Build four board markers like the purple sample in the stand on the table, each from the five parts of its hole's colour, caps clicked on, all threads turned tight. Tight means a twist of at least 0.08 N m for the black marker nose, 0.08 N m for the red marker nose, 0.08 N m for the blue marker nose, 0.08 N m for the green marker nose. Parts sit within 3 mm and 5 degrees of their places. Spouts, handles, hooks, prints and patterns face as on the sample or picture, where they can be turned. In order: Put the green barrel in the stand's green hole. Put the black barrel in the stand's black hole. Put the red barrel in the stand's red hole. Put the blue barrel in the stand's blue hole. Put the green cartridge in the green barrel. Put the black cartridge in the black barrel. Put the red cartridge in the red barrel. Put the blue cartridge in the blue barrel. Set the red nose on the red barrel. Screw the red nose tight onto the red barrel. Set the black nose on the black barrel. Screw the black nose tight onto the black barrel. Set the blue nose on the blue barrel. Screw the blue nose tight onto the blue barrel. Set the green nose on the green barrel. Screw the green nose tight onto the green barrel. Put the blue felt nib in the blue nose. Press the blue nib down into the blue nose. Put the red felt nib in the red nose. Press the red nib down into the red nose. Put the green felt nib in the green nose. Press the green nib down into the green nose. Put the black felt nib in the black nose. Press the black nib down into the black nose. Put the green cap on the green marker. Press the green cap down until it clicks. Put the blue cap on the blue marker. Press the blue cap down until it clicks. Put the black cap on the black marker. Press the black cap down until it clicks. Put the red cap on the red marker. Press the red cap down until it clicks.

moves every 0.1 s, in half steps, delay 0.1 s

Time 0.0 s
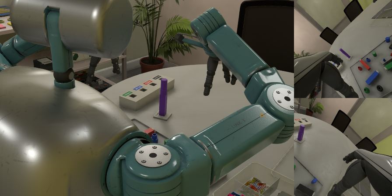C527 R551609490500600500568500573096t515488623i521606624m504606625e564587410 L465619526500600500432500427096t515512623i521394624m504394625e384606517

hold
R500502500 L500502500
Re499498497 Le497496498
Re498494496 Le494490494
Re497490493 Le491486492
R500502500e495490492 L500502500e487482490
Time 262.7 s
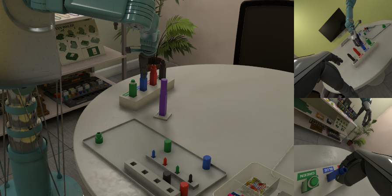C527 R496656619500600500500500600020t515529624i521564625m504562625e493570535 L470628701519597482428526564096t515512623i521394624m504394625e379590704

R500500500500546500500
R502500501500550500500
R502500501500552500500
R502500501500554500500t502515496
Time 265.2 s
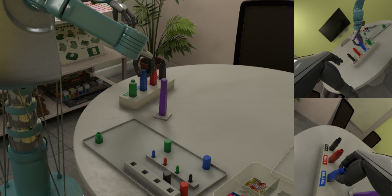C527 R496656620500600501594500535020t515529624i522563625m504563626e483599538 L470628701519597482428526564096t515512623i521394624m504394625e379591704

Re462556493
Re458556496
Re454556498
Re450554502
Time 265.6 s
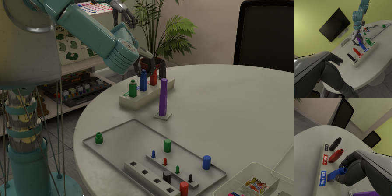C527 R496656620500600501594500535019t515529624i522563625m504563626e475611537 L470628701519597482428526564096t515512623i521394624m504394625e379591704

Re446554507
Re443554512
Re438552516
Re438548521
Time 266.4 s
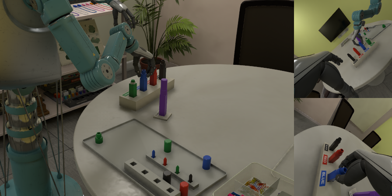C527 R496656620500600501594500535019t515529624i522563625m504563626e457626541 L470628701519597482428526564096t515512623i521394624m504394625e379591704

Rt505514496
R500502500t502506499i499496499m500497499
R500500500t500499500i500501500m500501500
R500496500
R500482500t501499500i500502500m500502500
R500464496t501498500i500502500m500502500
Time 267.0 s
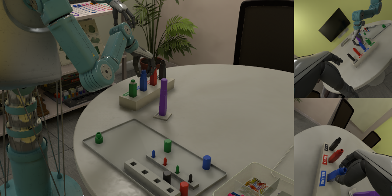C527 R496655620500600501594500535024t515527624i522565625m504565626e458626541 L470628701519597482428526564096t515512623i521394624m504394625e379591704

R497444475500496500500t500496500i500504500m500504500
R496434446500492500500t500494500i500506500m500508500
R495446408500488500500m500506500
R495464382499484502500i499503500
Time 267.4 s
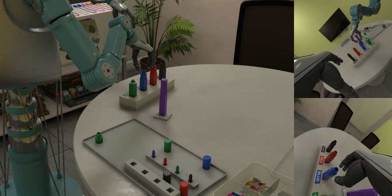C527 R496644612500600501592499538034t515522624i522570625m504571626e460622531 L470628701519597482428526564096t515512623i521394624m504394625e379591704

R493480374499482502500t500499500
R491488377500480500500
R486496388498480499500i500501500e451416365
R482500400497480501500e422448398
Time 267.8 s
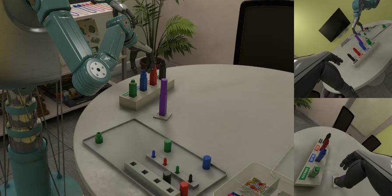C527 R494640585500600501586499551037t515521624i521572625m504573626e453607500 L470628701519597482428526564096t515512623i521394624m504394625e379590704

R476506401499480502500e382490433
R465514389499480502500e347500447
R451520381498478499500e340470447
R436526381497476498500e343450458
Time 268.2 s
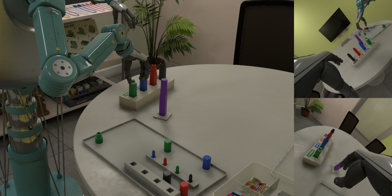C527 R487641563499600502577500564037t515521624i521573625m504573626e424603487 L470628701519596482428526564096t515512623i521394624m504394625e379590704

R427534390497476498500e339464491
R420546402497476501500e341490527
R418558412497478501500e357506553
R422570429498480499500e392502554
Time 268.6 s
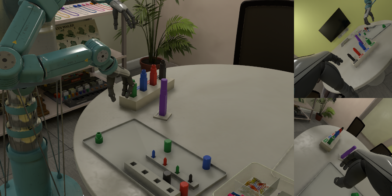C527 R471650541500600501565500576037t515520624i521573625m504573626e390599490 L470628701519597482428526564096t515512623i521394624m504394625e379590704

R434576448500482500500e431490533
R454572467499488502500
R474560482497492501500
R488546493497494501500
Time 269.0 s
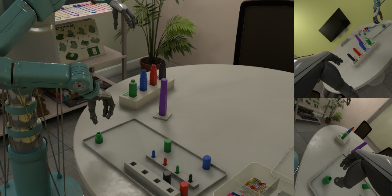C527 R459665531500600501557500582037t515520624i521573625m504573626e381598496 L470628701519597482428526564096t515512623i521394624m504394625e379590704

R494532499
R497516501500498500500
hold
R500500500
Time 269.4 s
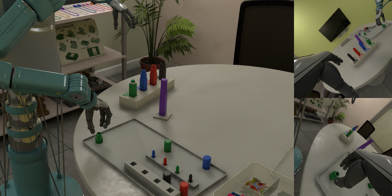C527 R458670530500600500555500584037t515520624i521573625m504573626e381599496 L470628701519597482428526564096t515512623i521394624m504394625e379590704

hold
hold
R500510500
R500520500
R500524500
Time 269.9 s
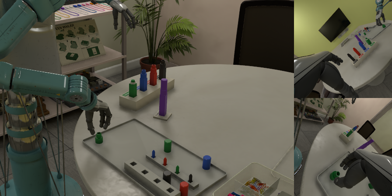C527 R458672530500600500555500584037t515520624i521573625m504573626e382600497 L470628701519597482428526564096t515512623i521394624m504394625e379590704

R500526500
R500528500
R500528500
R500524500
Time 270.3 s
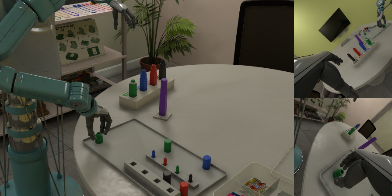C527 R458678530500600500555500584037t515520624i521573625m504573626e383603498 L470628701519597482428526564096t515512623i521394624m504394625e379590704

R500518500
R502510501
hold
hold
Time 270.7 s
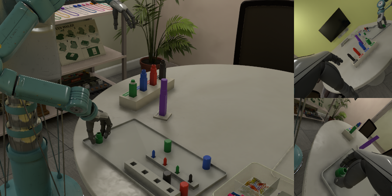C527 R458681531500600500555500584037t515520624i521573625m504573626e383604498 L470628701519597482428526564096t515512623i521394624m504394625e379590704

hold
Rt500505500i500495500m500494499
hold
Rt500505500i500495500m500494500
Rt500504500i500495500m500495500
Rt500504500i500495500m500495500
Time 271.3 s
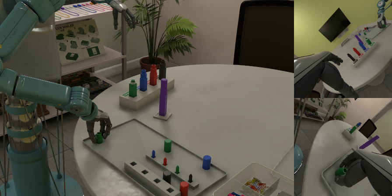C527 R458681531500600500555500584026t515526624i521567625m504566625e383604498 L470628701519597482428526564096t515512623i521394624m504394625e379590704

Rt500504500i500495500m500495500
Rt499500500i500499500m500499500
Rt500505499i500497499m500499499
Rt501511497i500495498m501497498
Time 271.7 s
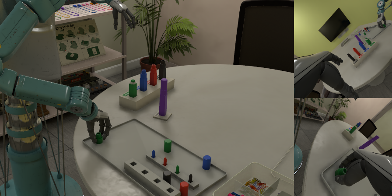C527 R458681531500600500555500584023t515526625i521564626m504564626e383604498 L470628701519597482428526564096t515512623i521394624m504394625e379590704

Rt501514496i500493498m501496498
R500490500
R500474500500498500500t501513497i499492498m500495499
R504454512500484500500m500494498e508488484
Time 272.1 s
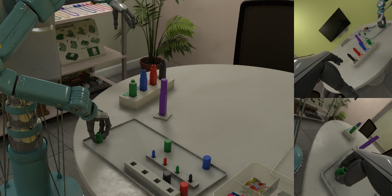C527 R458679531500600500555500584020t516529624i522564625m504564625e383602497 L470628701519597482428526564096t515512623i521394624m504394625e379590704

R514436534500464500500e531504484
R522432556502448501500e561510474
R526440569502436501500e596510462
R528454573502432501500
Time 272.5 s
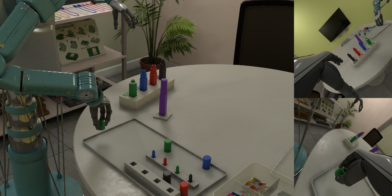C527 R462665541500600500522500598020t515528624i521564625m504563625e395603492 L470628701519597482428526564096t515512623i521394624m504394625e379590704

R529464576502430501500
R528468573502430501500
R527472571502430501500
R527476571502430501500
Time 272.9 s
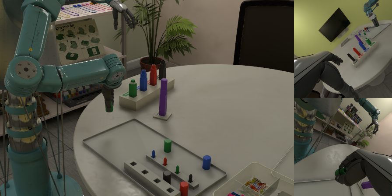C527 R467659555499600501477499597020t515528624i521564625m504563625e426605488 L470628701519597483428526564096t515512623i521394624m504394625e379590704

R527478571502430501500
R527478568502432501500e634500556
R527480568502434501500e614512574
R527482568502434501500e599520591
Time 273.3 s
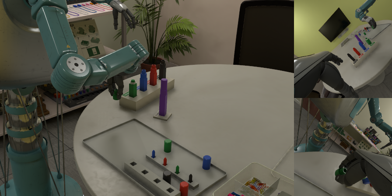C527 R473654569498600500432498573020t515528624i521564625m504563625e454605500 L470628701519597483428526564096t515512623i521394624m504394625e379591704

R526482572503434499500e588520605
R529484579503434499500e582514616
R532484585501432498500e581498624
R534484586501434498500e574482628
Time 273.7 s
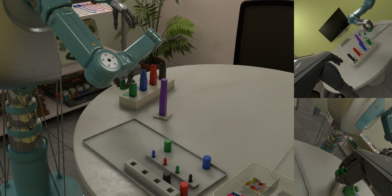C527 R479650587497600500403498525020t515528624i521564625m504563625e473608524 L470628701519597483428526564096t515512623i521394624m504394625e379591704

R532488585502442501500e560472621
R527494575502454501500e544470604
R518504551501470498500e527474571
R510510530501484498500e514482539
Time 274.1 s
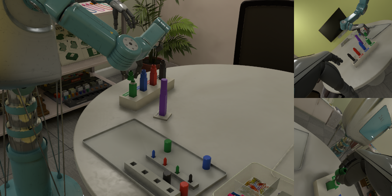C527 R485649602497600500400497492020t515528624i521564625m504563625e483602545 L470628701519597482428526564096t515512623i521394624m504394625e379591704

R504508512501494498500
hold
hold
hold
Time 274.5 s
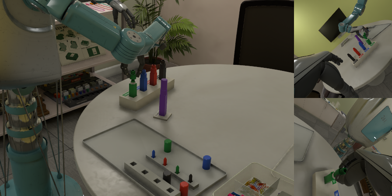C527 R486650604498600500401498488020t515528624i521564625m504563625e483601547 L470628701519597482428526564096t515512623i521394624m504394625e379590704

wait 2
R501502498499500497500
R501504498500500496500e506492494
R500506500e508488495
R500506500e505492499
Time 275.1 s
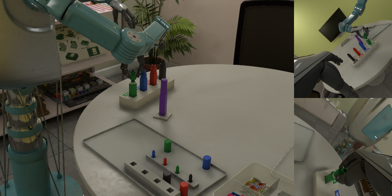C527 R486651604500600500401500488020t515528624i521564625m504563625e484600546 L470628701519597482428526564096t515512623i521394624m504394625e379591704

R500508500
R500510500
R500512500
R500510500
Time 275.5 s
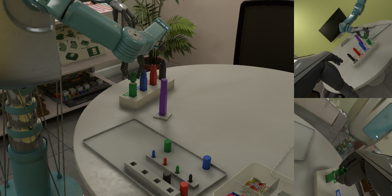C527 R486653604500600500401500488020t515528624i521564625m504563625e484600547 L470628701519597482428526564096t515512623i521394624m504394625e379591704

R500510500
R500510500
R500510500
R500500500
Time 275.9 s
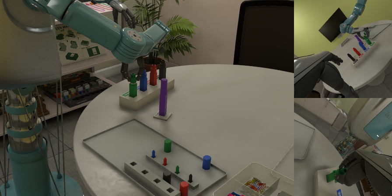C527 R486655604500600500401500488020t516528624i521564625m504563625e484600547 L470628701519597482428526564096t515512623i521394624m504394625e379591704

hold
hold
hold
hold
hold
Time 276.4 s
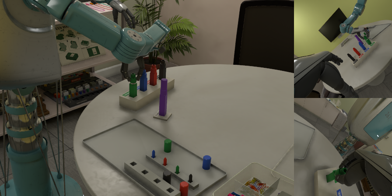C527 R486654604500600500401500488020t516528624i521563625m504563625e484600547 L470628701519597482428526564096t515512623i521394624m504394625e379591704

R500500500500524500500
R498500499500550500500t501514496i500491497
R498502499500574500500
R498502499500592500500
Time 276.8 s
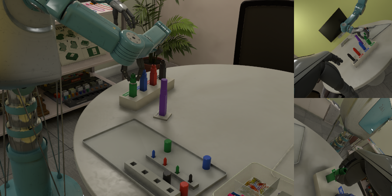C527 R486654604500600500402500520020t515528624i522563625m504563625e482601539 L470628701519597482428526564096t515512623i521394624m504394625e379591704

R500502500500600500500
R500502500500602500500
R500502500501604498500
R501502498501604498500
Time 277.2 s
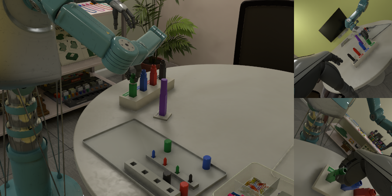C527 R485655604500600499442501582020t515528624i522563625m504563625e477600521 L470628701519597482428526564096t515512623i521394624m504394625e379591704

R500502500501602498500
R497502501502600501500e459512452
R497502501503600499500e443546470
R500502500501604498500
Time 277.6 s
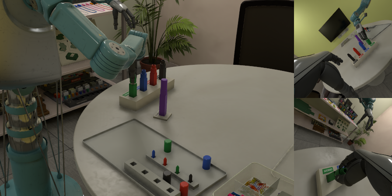C527 R485655604500600500512500599020t515528624i522563625m504563625e468603510 L470628701519597482428526564096t515512623i521394624m504394625e379591704

R502502501500604500500
R502502501500604500500t503514496
R502502501498604499500
R502500501498604499500
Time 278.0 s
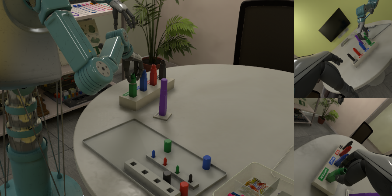C527 R485655604500600500577500564020t516528624i522563625m504563625e456619517 L470628701519597482428526564096t515512623i521394624m504394625e379591704

R500500500498604499500
R500502500498602499500
R499500502498588499500
R499500502498566499500
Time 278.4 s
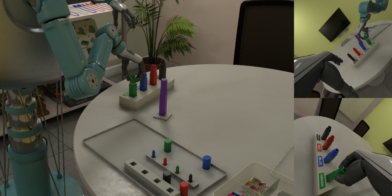C527 R486655604500600501600500497020t516528624i522563625m504563625e444632537 L470628701519597482428526564096t515512623i521394624m504394625e379591704

R499500502498538499500
hold
hold
R500500500497496501500t501511497i499494498m500496499
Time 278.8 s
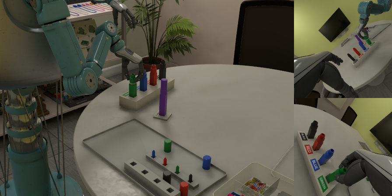C527 R486655604501600500598499480020t516528624i522563625m504563625e443633543 L470628701519597482428526564096t515512623i521394624m504394625e379591704

R500500500499490502500t500504499i500498499m500499499
R500500500500484500500t500499500i500501500m500501500
R498500499500476500500t500499500i500501500m500501500
R498500499500456500500t500498500i500501500m500502500
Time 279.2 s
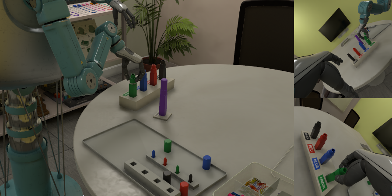C527 R486655604500600499600500492023t516527624i522565625m504564625e444632540 L470628701519597482428526564096t515512623i521394624m504394625e379591704

R500502500500434500500t500498500i500502500m500503500
R500500500500412500500t500494500i500505500m500507500e545452403
R498500499499396502500t499495500i500506500
R498500499501388503500t499497500i499504500
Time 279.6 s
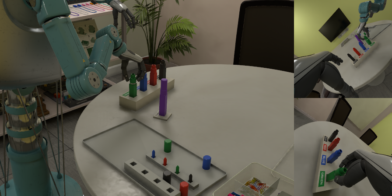C527 R485655604501600498581500559035t516522624i522571625m504571625e452623522 L470628701519597482428526564096t515512623i521394624m504394625e379590704

R498500499501388503500
R498500499501390503500
R500500500501394503500
R503498499503396502500e571418499
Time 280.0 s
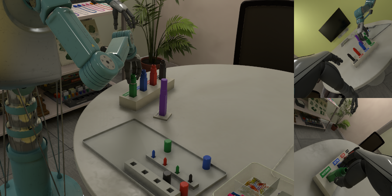C527 R485655604500600498514501599035t516521624i521571625m504572625e467605510 L470628701519597482428526564096t515512623i521394624m504394625e379591704

R504498498502398501500e563436520
R507498497501398503500
R503498499501394503500
R499500502501390503500
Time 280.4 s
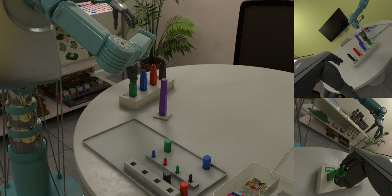C527 R485655603500600499450501586035t516521624i521571625m504572625e477598518 L470628701519597483428526564096t515512623i521394624m504394625e379591704

R501500503500388500500
R502500501500388500500i500501500
R501500498500388500500
R500500500497388501500
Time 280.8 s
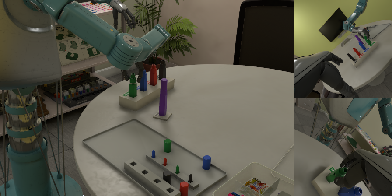C527 R486655604500600501402500522036t515521624i521572625m504572625e482601538 L470628701519597483428526564096t515512623i521394624m504394625e379591704

R501500503498388499500e525472593
R501500503498388499500e530446582
R503498499498388499500e529434572
R503500499498404499500e522438560
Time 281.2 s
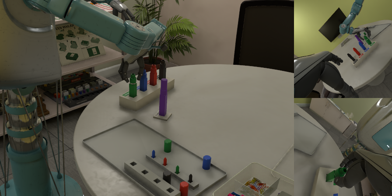C527 R486655604500600500418500443036t515521624i521572625m504572625e488592556 L470628701519597483428526564096t515512623i521394624m504394625e379590704

R501500498498424499500e513452543
R501500498500454500500
R500500500500482500500
hold
